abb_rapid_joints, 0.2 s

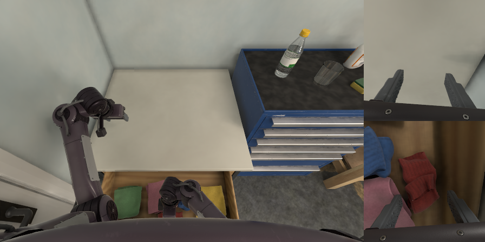R joints -6 -5 -35 72 -36 -79 -20, 218 56 687, -31 8 -95, -95 0 31, 72. L joints 16 -3 22 97 -68 -91 46, 551 272 941, 37 0 -93, 0 100 0, 66. Torso joints 818. Base. Head 0 54. Camera 127 2 1519, 58 0 -81, 0 -100 0
T_ROB_R: MoveAbsJ [-6.4,-4.6,-34.7,71.8,-36.1,-79.2,-19.5], vmax, fine, tool0;
T_ROB_R: g_MoveTo 71.6;
T_ROB_L: MoveAbsJ [16.2,-3.1,22.2,96.6,-68.1,-90.7,45.7], vmax, fine, tool0;
T_ROB_L: g_MoveTo 65.6;
Set_torso [818.1];
Set_base [0.0,0.0,0.0];
Set_head [0.0,54.4];

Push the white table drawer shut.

T_ROB_R: MoveAbsJ [-7.7,-5.6,-32.5,75.1,-37.9,-82.8,-19.5], vmax, fine, tool0;
